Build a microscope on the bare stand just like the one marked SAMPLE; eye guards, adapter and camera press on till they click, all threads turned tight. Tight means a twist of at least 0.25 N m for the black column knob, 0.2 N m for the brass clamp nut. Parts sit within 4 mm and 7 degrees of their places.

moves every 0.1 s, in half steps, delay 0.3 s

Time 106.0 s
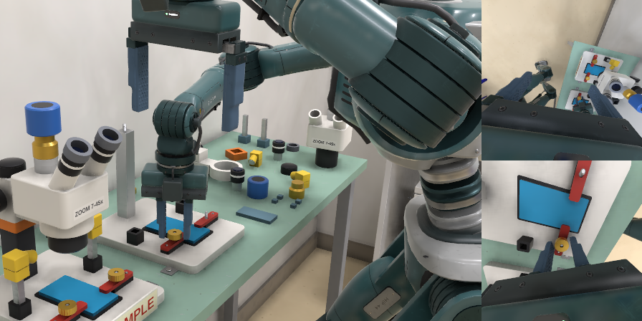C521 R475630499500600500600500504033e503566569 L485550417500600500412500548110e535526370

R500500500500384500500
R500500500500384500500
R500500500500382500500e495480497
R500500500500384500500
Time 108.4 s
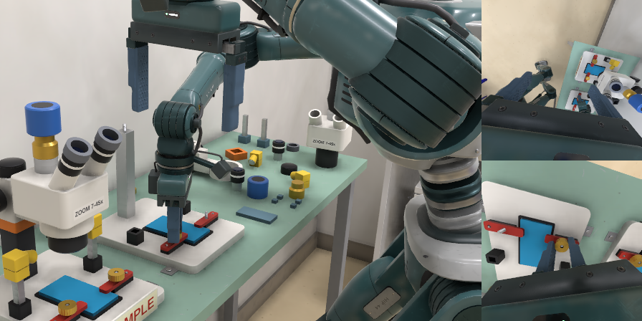C521 R475630499499600500498500400025e500554567 L485550417500600500412500548110e535526370

R500500500500604500500
R500500500500616500500
R500500500500618500500
R500500500500618500500
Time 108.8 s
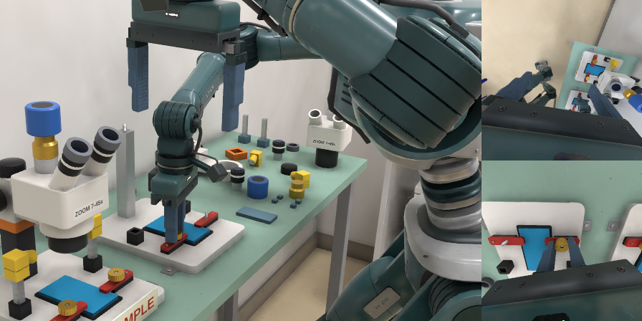C521 R475630499500600500455500411025e500555567 L485550417500600500412500548110e535526370

R500500500500616500500
R500500500500616500500e501498504
R501500502500618500500
R501500502500616500500
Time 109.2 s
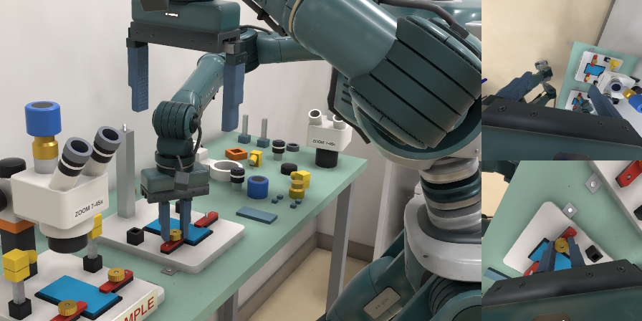C521 R475630499500600500403500475025e501557567 L485550417500600500412500548110e535526370

R501500502500616500500
R501500502500618500500
R501500502500618500500
R501500502500616500500
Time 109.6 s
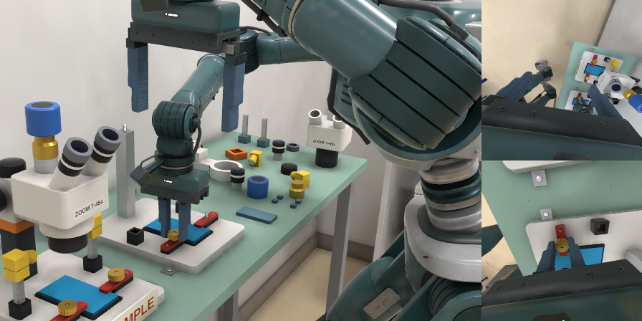C521 R475630499500600500417500556025e501557568 L485550417500600500412500548110e535526370

R501500502500618500500
R501500502500618500500
R500500500502618499500
R500500500502618499500
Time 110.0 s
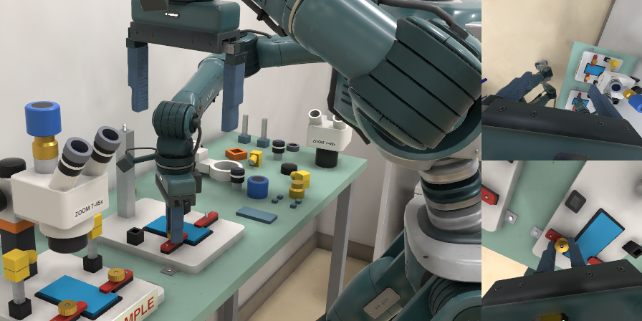C521 R475630499500600500489500599025e501559568 L485550417500600500412500548110e535526370

R500500500500616500500
R500500500500616500500
R500500500500618500500
R500500500500618500500
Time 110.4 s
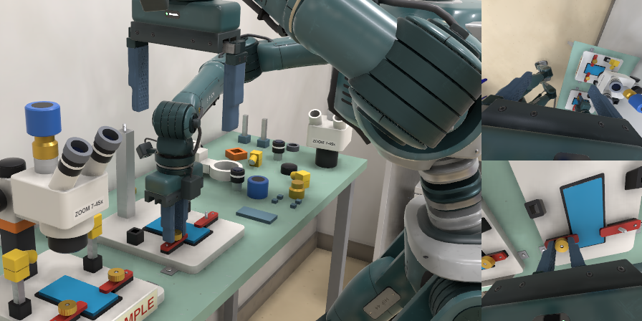C521 R475630499500600500568500574025e502562568 L485550417500600500412500548110e535526370

R500500500500590500500
R500498500500546500500
hold
hold
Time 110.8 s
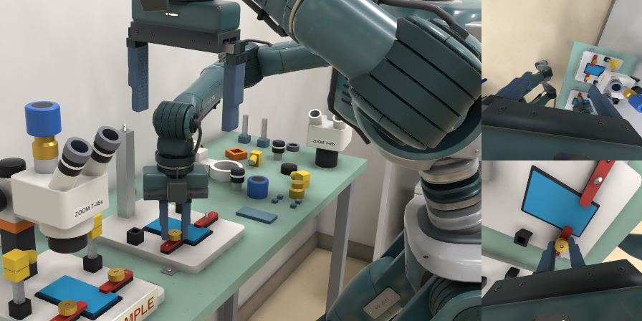C521 R475631499500600500600500504025e503565569 L485550417500600500412500548110e535526370

R500498500500500500510
R500498500500500500509
R500500500
hold
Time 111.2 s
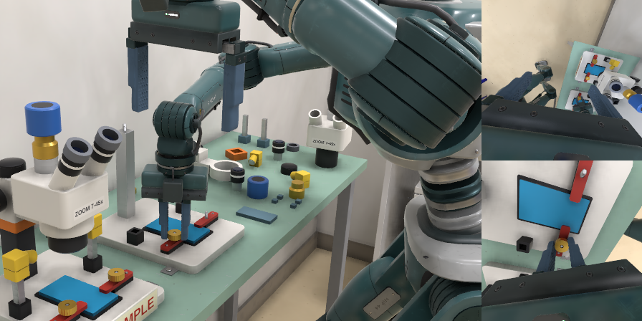C521 R475630499499600500600501498030e503565569 L485550417500600500412500548110e535526370

R500502500502492499500
R502500499502454499500
R500500500500412500500
R500500500498390501500
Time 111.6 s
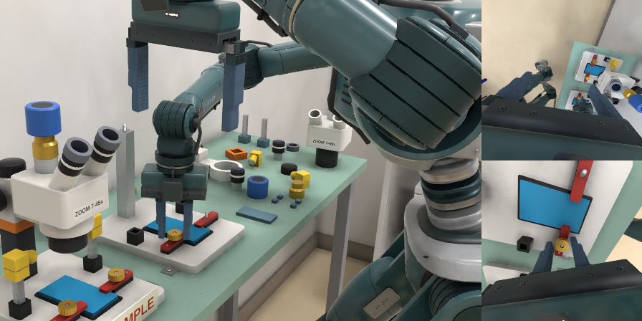C521 R475630499500600500600500500034e503565568 L485550417500600500412500548110e535526370

R500500500500386500500
R500500500500384500500
R500500500500384500500
R500500500500384500500
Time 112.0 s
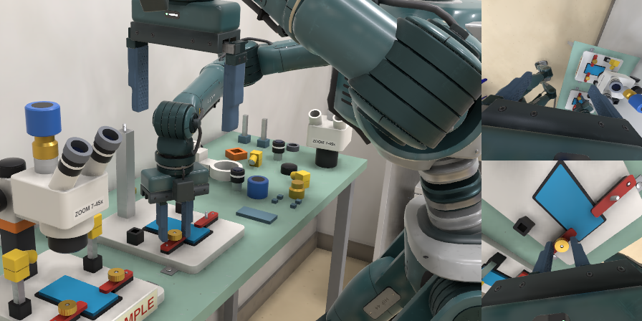C521 R475630499500600500575500566034e502563568 L485550417500600500412500548110e535526370

R500500500500382500500
R500500500500386500500
R500500500500384500500
R502500499500384500500
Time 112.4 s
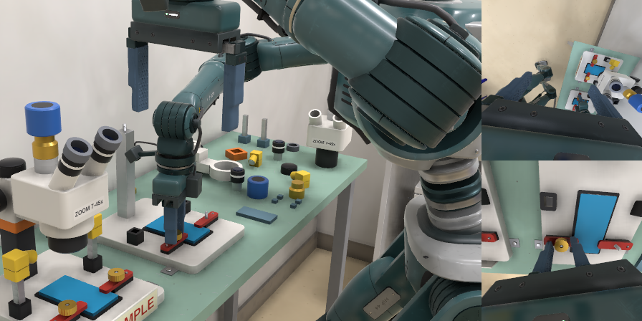C521 R475630499500600500500500600034e501560568 L485550417500600500412500548110e535526370

R500500500500384500500
R500498500500386500500
R500500500500384500500
R500500500500382500500
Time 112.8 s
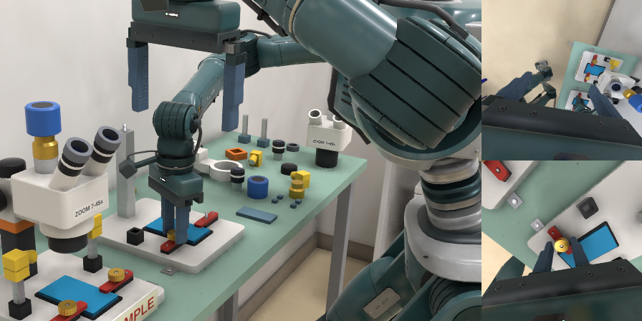C521 R475630499500600500425500566034e501558568 L485550417500600500412500548110e535526370

R500500500500382500500
R500500500500384500500
R500500500500386500500
R500500500502384499500
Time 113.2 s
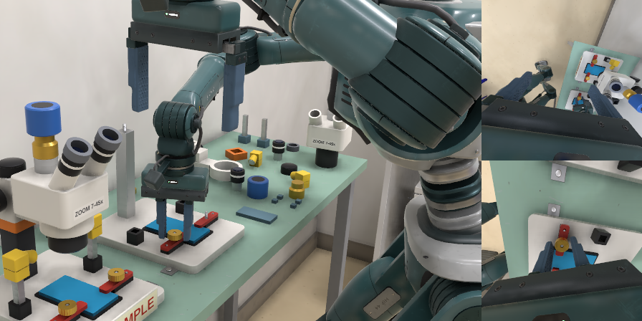C521 R475630499499600500401499487034e501557568 L485550417500600500412500548110e535526370

R500500500502384499500
R500500500500384500500
R500500500499386498500
R500500500500384500500
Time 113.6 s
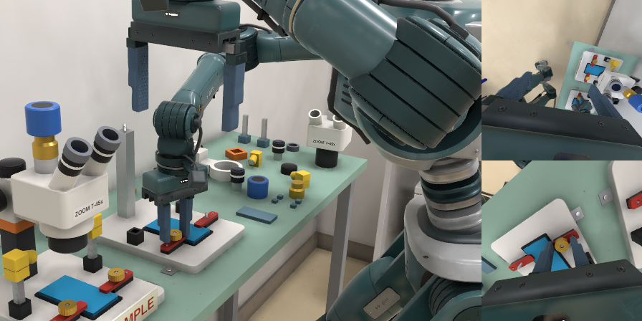C521 R475630499500600501444500417034e500555567 L485550417500600500412500548110e535526370

R500500500500382500500
R500500500500384500500
R500500500500392500500
R500500500500432500500
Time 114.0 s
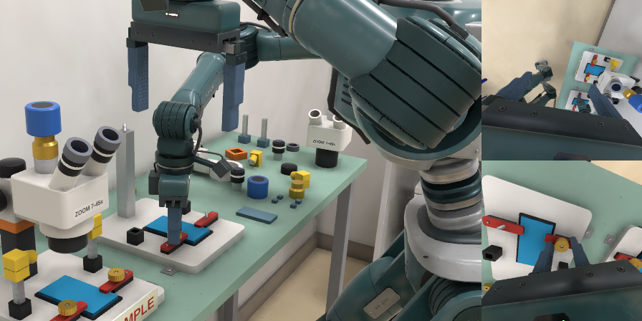C521 R475630499499600500524500403034e500554567 L485550417500600500412500548110e535526370

hold
hold
R500500500500500500500
hold
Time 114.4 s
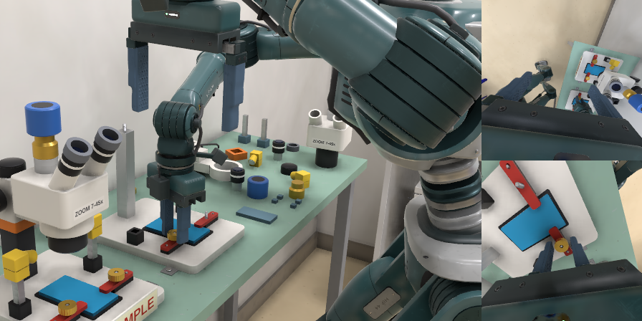C521 R475630499500600500569500428034e500554567 L485550417500600500412500548110e535526370

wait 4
R498502501
hold
hold
hold
R500500500500500500467
hold
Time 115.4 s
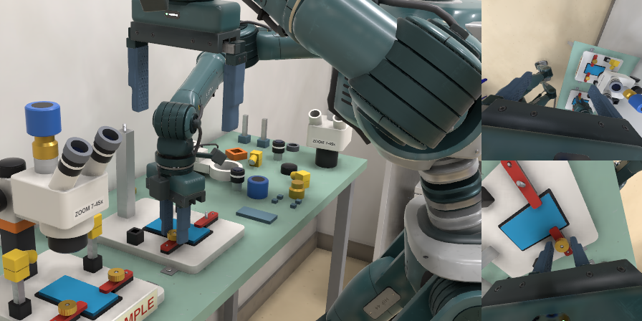C521 R475631499500600500569500428034e500554567 L485550417500600500412500548110e535526370

hold
R500500500
hold
hold
R500500500500526500500e499494498
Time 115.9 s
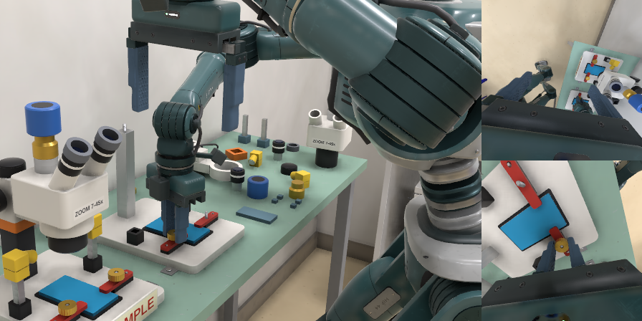C521 R475631499500600500569500428025e500554567 L485550417500600500412500548110e535526370

R500500500500574500500
R500500500500608500500
R500500500500622500500
R500500500500620500500
R500500500500620500500
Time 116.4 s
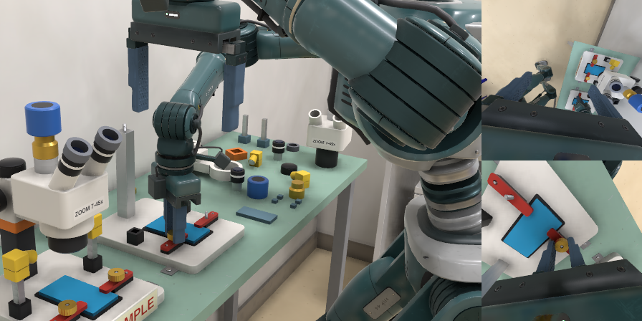C521 R475631499500600500530500405025e500554567 L485550417500600500412500548110e535526370

R500500500500622500500
R500500500500624500500
R500500500500620500500
R500500500500622500500
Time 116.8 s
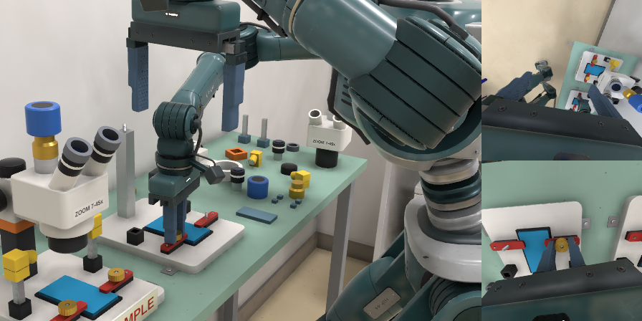C521 R475631499499600500445500417025e500555567 L485550417500600500412500548110e535526370

R500500500500622500500
R500500500500624500500
R501500502500622500500
R501500502500622500500
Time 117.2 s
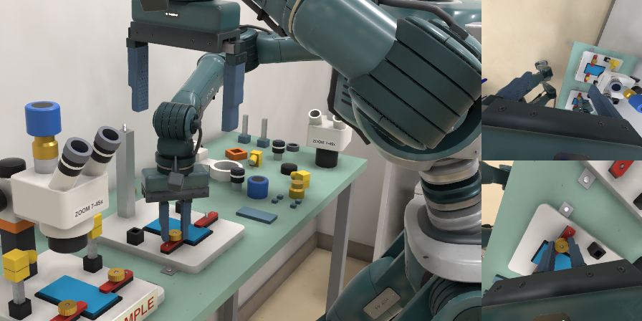C521 R475631499499600500401499489025e501557567 L485550417500600500412500548110e535526370

R501500502500620500500
R500500500500622500500
R500500500500622500500
R500500500500622500500
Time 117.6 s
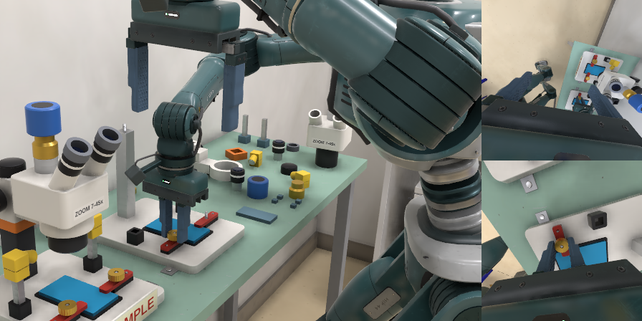C521 R475631499499600500429500570025e501559568 L485550417500600500412500548110e535526370

R500500500500622500500
R500500500500622500500
R500500500500622500500
R500500500500622500500
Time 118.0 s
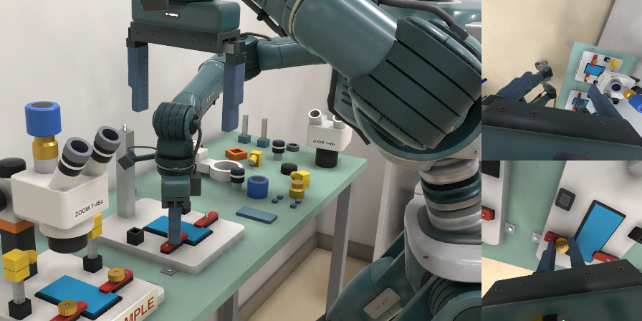C521 R475631499500600500510500600025e502561568 L485550417500600500412500548110e535526370

R500500500500622500500e502504503
R500500500500622500500
R500500500500596500500
R500500500500548500500
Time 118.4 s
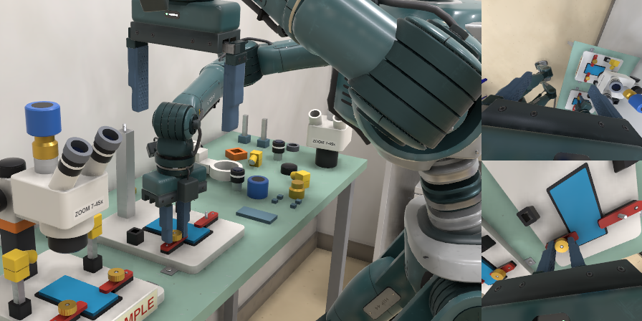C521 R475631499500600500584500555025e502563568 L485550417500600500412500548110e535526370

hold
R500500500500502500500
hold
R500500500500500500510
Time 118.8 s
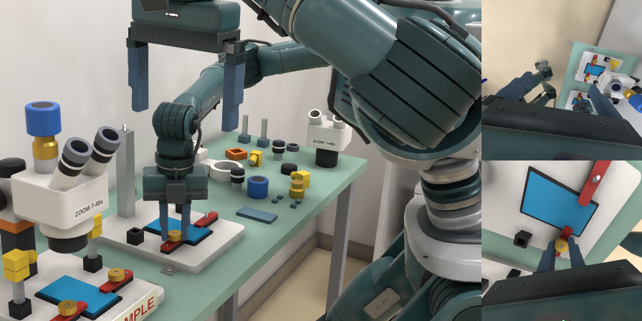C521 R475631499500600500599500515024e502564568 L485550417500600500412500548110e535526370

R500500500500500500509
hold
hold
R500500500500478500500
R500500500500436500500
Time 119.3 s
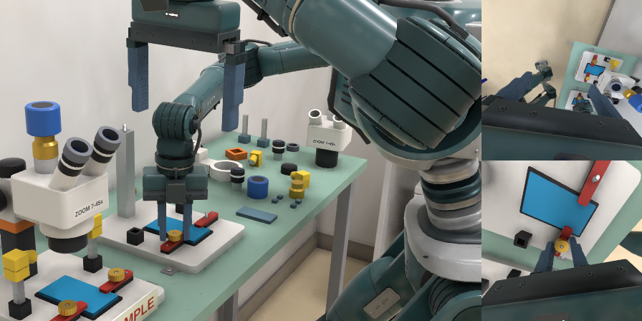C521 R475631499500600500599500515033e502564568 L485550417500600500412500548110e535526370

R500500500500406500500
R500500500500394500500
R500500500500416500467
R500500500500458500500
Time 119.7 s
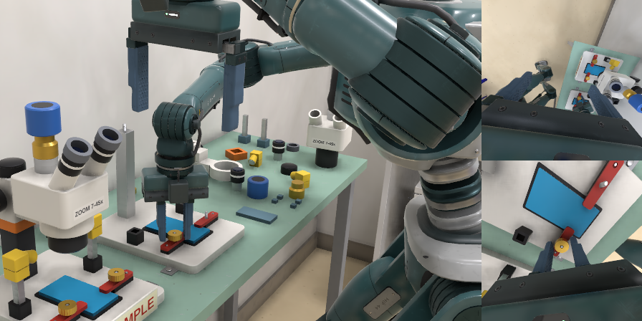C521 R475631499500600500590500543033e502563568 L485550417500600500412500548110e535526370

hold
hold
R500500500500520500500
R500500500500556500500
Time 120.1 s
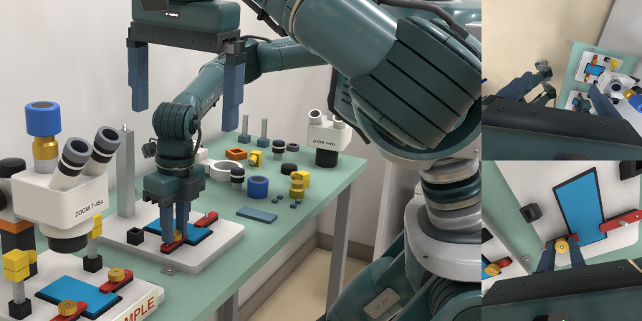C521 R475631499500600500560500580024e502562568 L485550417500600500412500548110e535526370

R500500500500562500500
R500500500500534500500
hold
hold
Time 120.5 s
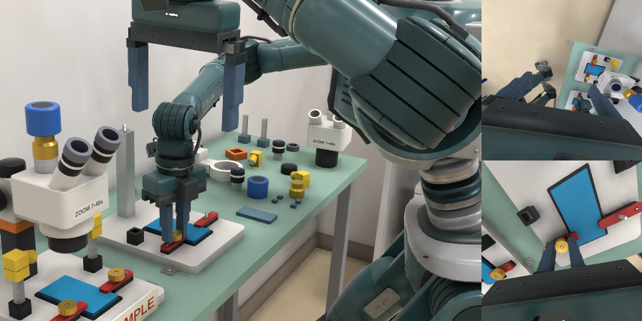C521 R475631499500600500578500563023e502563568 L485550417500600500412500548110e535526370

R500500500500520500500
R500500500500534500500
R500500500500528500500
hold
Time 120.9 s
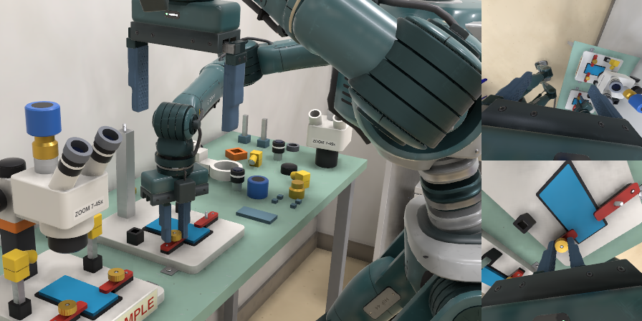C521 R475631499500600500583500556023e502563568 L485550417500600500412500548110e535526370

hold
R500500500500504500513
hold
hold
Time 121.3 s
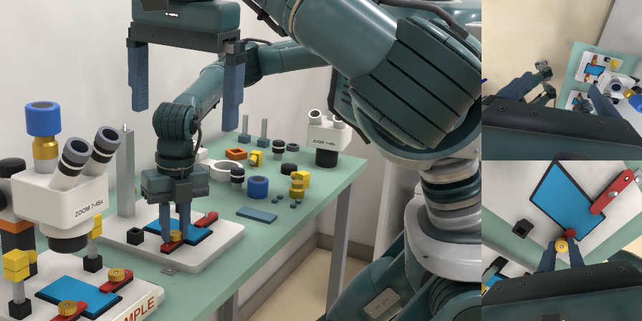C521 R475631499500600500590500543023e502564568 L485550417500600500412500548110e535526370

R500500500500500500500
hold
hold
R501472502500498500500
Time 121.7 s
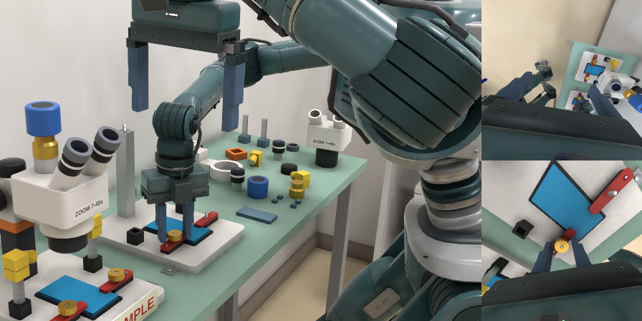C521 R475631499500600500591500542036e502564568 L485550417500600500412500548110e535526370

R501448504500494500500
R501456514501482502500
R504480525503468500500
R505492529503462500500
R505494529500460500500
